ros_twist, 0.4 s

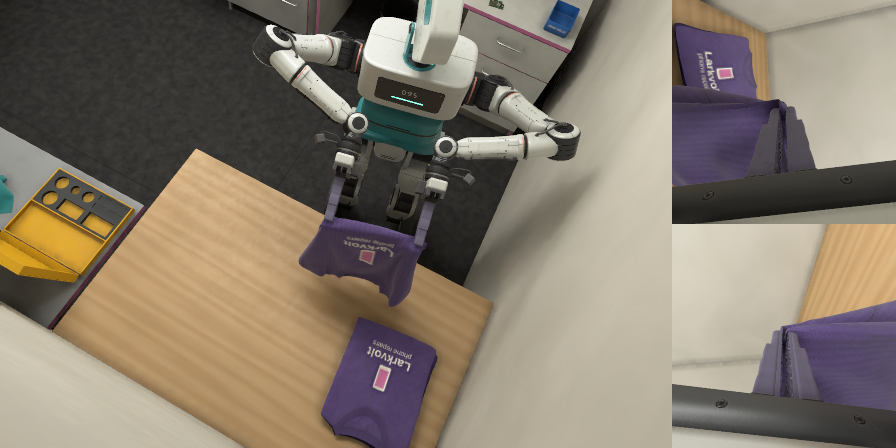R 590 -119 1202, 91 0 -41, -41 0 -91, 6. L 587 131 1202, 91 0 -41, 41 0 91, 6. Base. Camera 1176 -38 2456, -41 -4 -91, -27 96 8

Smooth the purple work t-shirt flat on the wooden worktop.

right_twist: {linear: {x: 0.000, y: -0.002, z: -0.001}, angular: {x: 0.00, y: 0.00, z: 0.00}}
right_gripper: {position: 0.007}
left_twist: {linear: {x: 0.000, y: -0.002, z: 0.001}, angular: {x: 0.00, y: 0.00, z: 0.00}}
left_gripper: {position: 0.006}
cmd_vel: {linear: {x: 0.000, y: 0.000}, angular: {z: 0.204}}
